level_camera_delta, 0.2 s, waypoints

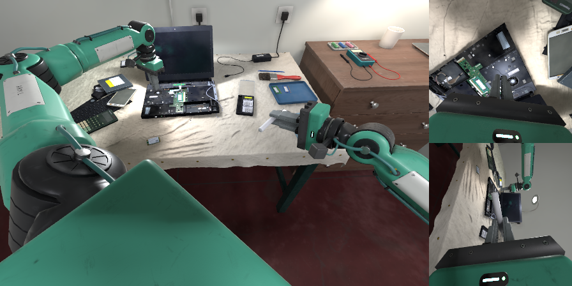R 161 353 391, -72 26 65, -19 -97 18, 11. L -252 480 732, 1 100 0, -82 1 58, 4. Camera 578, 0 76 65, 100 0 0

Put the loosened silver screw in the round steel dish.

R500500500500500500489 L592482482499500499496
